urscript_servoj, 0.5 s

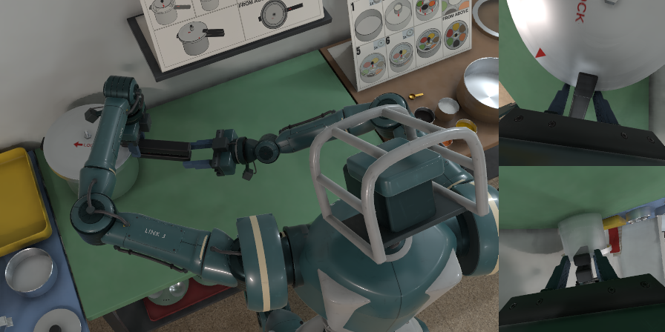R joints 89 -14 -119 73 139 14 143, 440 322 125, 24 93 -29, -97 25 0, 46. L joints 96 69 -91 85 -88 95 91, 471 446 161, -2 0 -100, 97 -26 -1, 44. Torso joints 378. Base. Camera -317 295 1307, 51 -9 -86, -16 -99 0
servoj([1.5585, -0.2437, -2.0689, 1.2692, 2.4238, 0.2366, 2.4956]) # right
rq_move(149) # right
servoj([1.6672, 1.1956, -1.5845, 1.4787, -1.5367, 1.6640, 1.5930]) # left
rq_move(153) # left
set_torso([0.378])
set_base([0.000, 0.000, 0.0000])

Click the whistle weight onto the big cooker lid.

servoj([1.7024, 0.0282, -2.1100, 1.6473, 2.4295, 0.3271, 2.4842]) # right
servoj([1.7508, 1.2144, -1.5279, 1.5920, -1.4920, 1.7977, 1.6913]) # left
set_torso([0.377])
set_base([0.000, 0.000, -0.0001])
